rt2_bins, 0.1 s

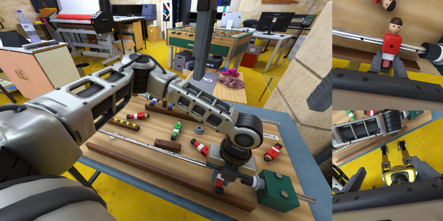R 278 37 417, 0 0 -100, 0 -100 0, 110. L 349 0 65, -7 -1 -100, 20 -98 0, 25. Base. Head 33 39. Camera 113 46 482, 65 42 -63, 54 -84 0

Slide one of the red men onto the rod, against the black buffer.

0 128 128 128 128 128 128 0 130 120 128 128 128 128 254 128 128 128 128 128
